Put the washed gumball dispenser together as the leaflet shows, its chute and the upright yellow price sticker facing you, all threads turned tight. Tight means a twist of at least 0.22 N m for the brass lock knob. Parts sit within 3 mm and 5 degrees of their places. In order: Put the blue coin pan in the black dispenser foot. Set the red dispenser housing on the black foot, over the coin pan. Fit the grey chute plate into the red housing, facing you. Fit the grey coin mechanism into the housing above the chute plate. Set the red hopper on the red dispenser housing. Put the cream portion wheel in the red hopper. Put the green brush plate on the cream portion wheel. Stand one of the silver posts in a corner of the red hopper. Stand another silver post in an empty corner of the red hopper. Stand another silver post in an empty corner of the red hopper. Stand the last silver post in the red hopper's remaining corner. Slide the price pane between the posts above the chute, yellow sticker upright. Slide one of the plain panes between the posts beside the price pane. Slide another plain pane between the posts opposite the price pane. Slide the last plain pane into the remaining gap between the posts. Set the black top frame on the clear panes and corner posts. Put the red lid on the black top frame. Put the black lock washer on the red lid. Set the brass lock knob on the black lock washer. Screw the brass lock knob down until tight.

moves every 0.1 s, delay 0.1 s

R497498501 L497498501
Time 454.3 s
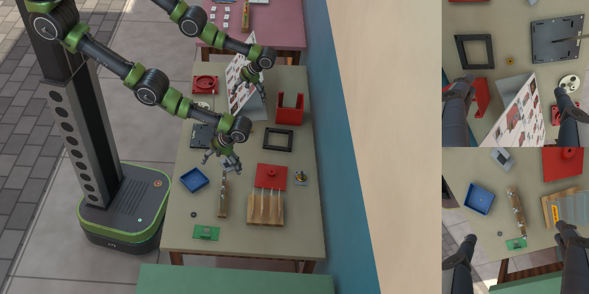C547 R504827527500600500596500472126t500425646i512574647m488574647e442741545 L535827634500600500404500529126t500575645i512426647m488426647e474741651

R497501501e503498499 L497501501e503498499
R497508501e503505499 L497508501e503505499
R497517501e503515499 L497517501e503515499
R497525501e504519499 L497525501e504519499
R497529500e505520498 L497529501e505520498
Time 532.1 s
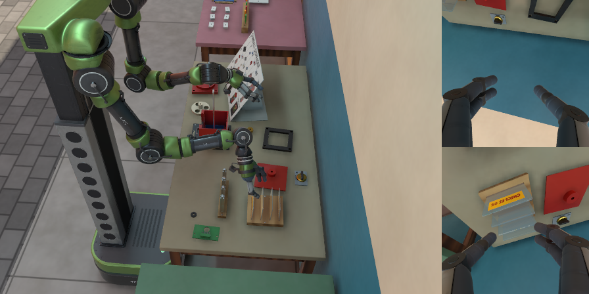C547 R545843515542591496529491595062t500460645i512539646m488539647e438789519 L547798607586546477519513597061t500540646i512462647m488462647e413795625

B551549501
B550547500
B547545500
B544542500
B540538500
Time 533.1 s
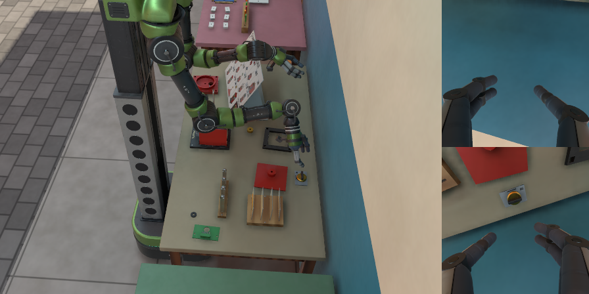C547 R592843554542591496529491595062t500460645i512539646m488539647e486790558 L594799646586546477519513597061t500540646i512462647m488462647e462795665

B509508500
hold
hold
hold
hold
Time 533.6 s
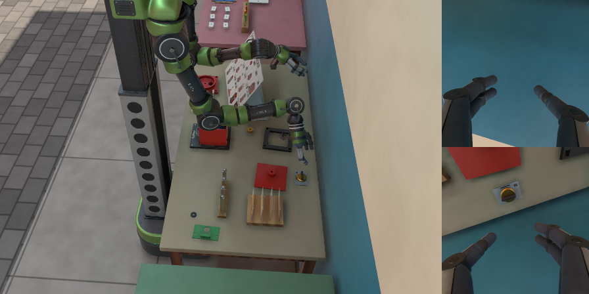C547 R595843556542591496529491595062t500460645i512539646m488539647e491790562 L597798648586546477519513597061t500540646i512462647m488462647e466795668

hold
hold
hold
hold
hold
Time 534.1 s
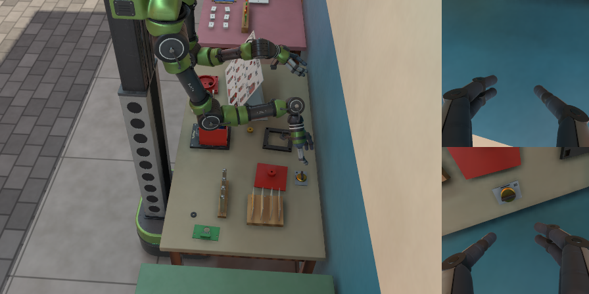C547 R595843556542591496529491595062t500460645i512539646m488539647e491789562 L597799648586546477519513597061t500540646i512462647m488462647e467795668

R498507500
R499516500
R499529501
R499538501
R499544501500499500500
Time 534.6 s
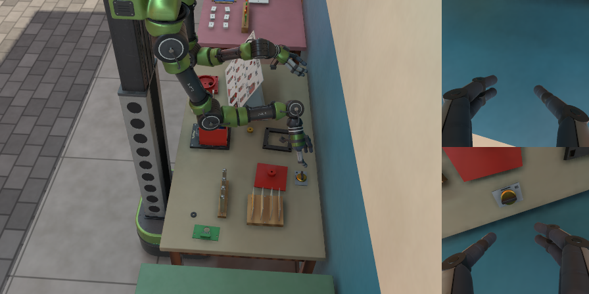C547 R595849556542591496529491595062t500460645i512539646m488539647e491789562 L597799648586546477519513597061t500540646i512462647m488462647e466795668

R499544501
R498539501
R498531501
R498522501
R499515500
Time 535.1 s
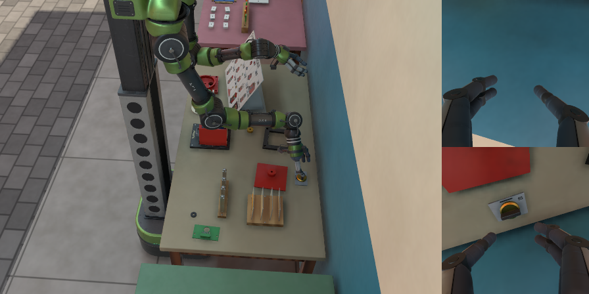C547 R595864556542591496528491596062t500460645i512539646m488539647e494788562 L597799648586546477519513597061t500540646i512462647m488462647e466795668

R499508500
R499504500
hold
hold
R499500500
hold
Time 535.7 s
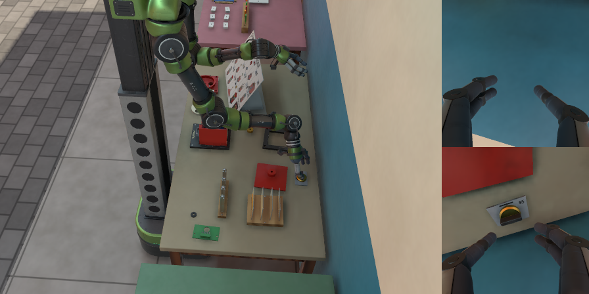C547 R595868556542591496528491596062t500460645i512539646m488539647e495788562 L597799648586546477519513597061t500540646i512462647m488462647e466795668

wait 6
R500504499500500499500
R500510498
R500518497
R500522497
R499520498
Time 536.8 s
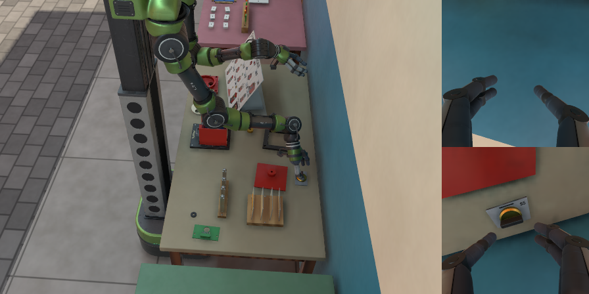C547 R595870556542591496528491596062t500460645i512539646m488539647e496787562 L597799648586546477519513597061t500540646i512462647m488462647e466795668

R499514499
hold
hold
hold
hold
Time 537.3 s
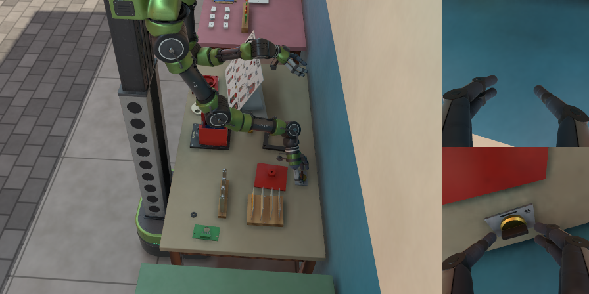C547 R595876555542590496528491596062t500460645i512539646m488539647e499786563 L597799648586546477519513597061t500540646i512462647m488462647e466795668

Rt500504500i500496500m500496500
Rt500512500i500488500m500488500
Rt500512500m500488500
Rt500512500i500488500m500488500
Rt500505500i500497500m500496500
Rt500508498i500495499m500495499
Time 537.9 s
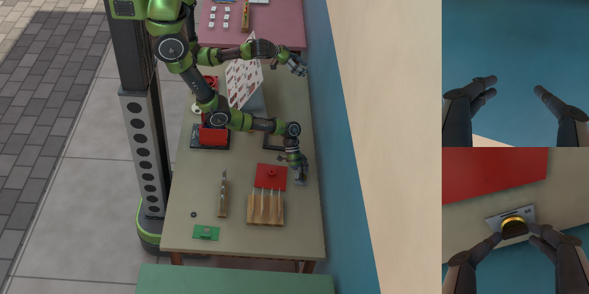C547 R595876555542590496528491596040t500471645i512528646m488528647e499786563 L597799648586546477519513597061t500540646i512462647m488462647e466795668

Rt500520492i500484495m500487495
Rt500530486i500475491m500478492
Ri500473490
Rt500527488i500466488m500487495
Rt500523491i500462487m500494498
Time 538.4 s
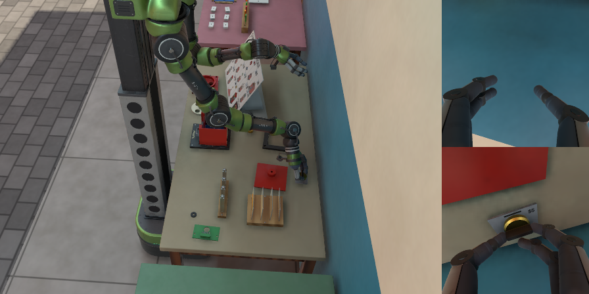C547 R595876555542590497528491596024t500480642i512533646m488508640e499786563 L597799648586546477519513597061t500540646i512462647m488462647e466795668

Rm500497500
hold
hold
hold
R500495500
R499489501502502499500
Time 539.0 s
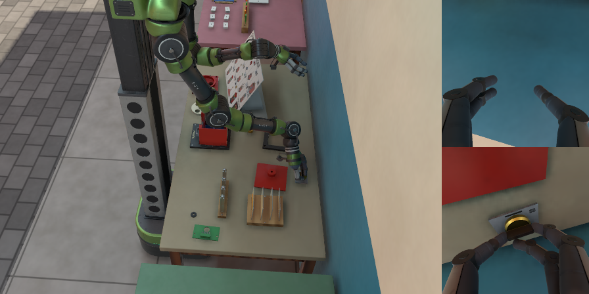C547 R595876555542590497528490596020t500481642i512534647m488502639e499786563 L597799648586546477519513597061t500540646i512462647m488462647e466795668

R498478504508506498500
R495468508516512497500
R492459513523516496500
R490454517527520495500t500521492i500460486
R489453520530521495500
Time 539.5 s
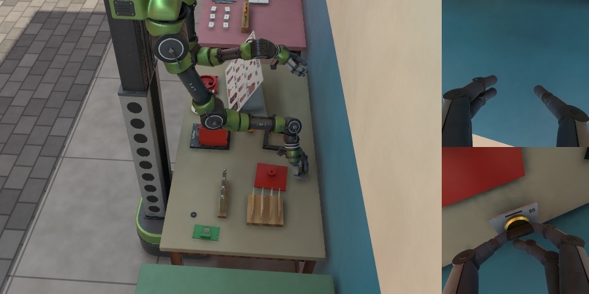C547 R594868557545589504537477590020t500481642i512534647m488502639e493789561 L597799648586546477519513597061t500540646i512462647m488462647e466795668

R489453521531522494500
R489455522531522494500
R489456522531522494500
R489457522532522494500
R488457522532523495500t500521491i500463486m500501500
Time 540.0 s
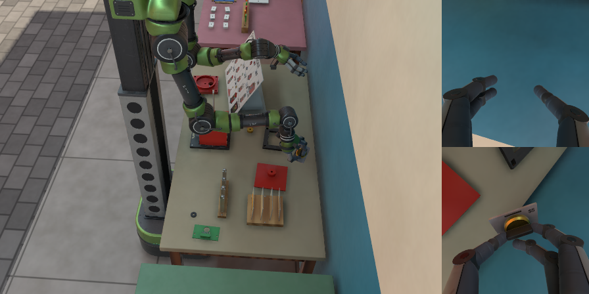C547 R591850566556580523557443559021t500480643i512533647m488502639e483792558 L597799648586546477519513597061t500540646i512462647m488462647e466795668

R488458521532523495500
R488458522532523495500
R489459522532522494500
R489460522531522494500
R488460522531522494500
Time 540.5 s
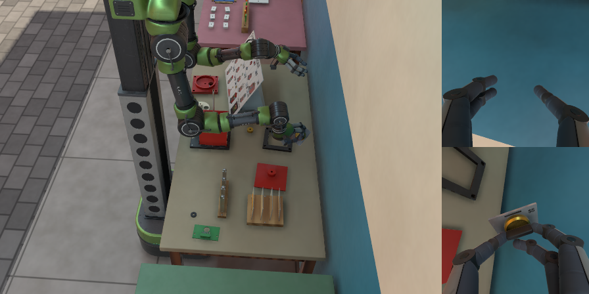C547 R587833575571562534563423511021t500480643i512533647m488503639e472794557 L597799648586546477519513597061t500540646i512462647m488462647e466795668

R488460522531522494500
R488459523532522494500
R488458524532522494500
R487456526532522494500
R487456526531522494500
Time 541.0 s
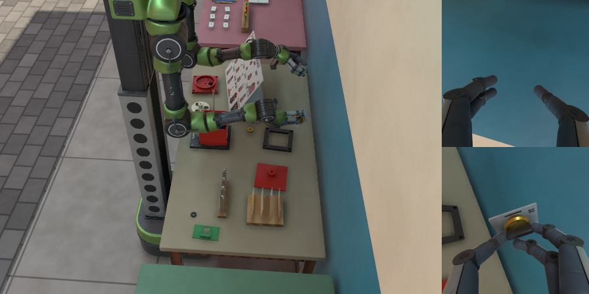C547 R583817584585542532552425460021t500480643i512533647m488503639e459795557 L597799648586546477519513597061t500540646i512462647m488462647e467795668

R487458525529520494500
R488462523526518495500
R489468520521515495500
R492474516517512496500
R494482511512508497500
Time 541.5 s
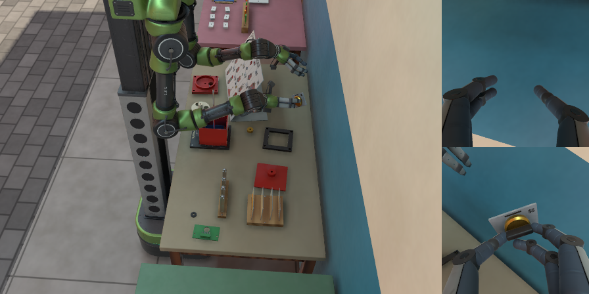C547 R579801593595526519531444423021t500480643i512533647m488503639e448794555 L597799648586546477519513597061t500540646i512462647m488462647e467795668

R496488507508505498500
R497493504
R498496503503502499500t500520492i500462485
hold
R498499501501500499500
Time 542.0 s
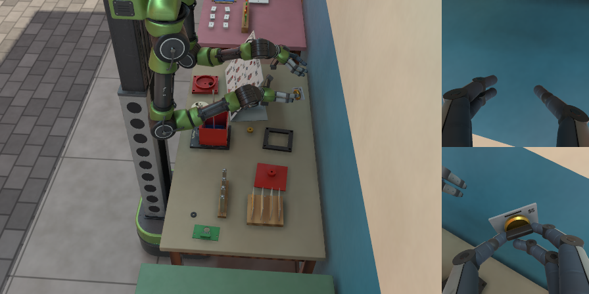C547 R578797596597522514523453415021t500480643i512533647m488503639e446793553 L597799648586546477519513597061t500540646i512462647m488462647e467795668

hold
hold
hold
hold
B498501500
B491503500
